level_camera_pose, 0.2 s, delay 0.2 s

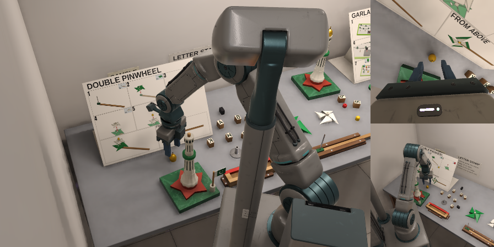R -53 1054 968, 1 100 0, 55 0 84, 46. Camera 1116, -1 70 72, 100 1 0
R487763492501600500555500584046

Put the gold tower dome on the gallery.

R487773492501600500555500584046
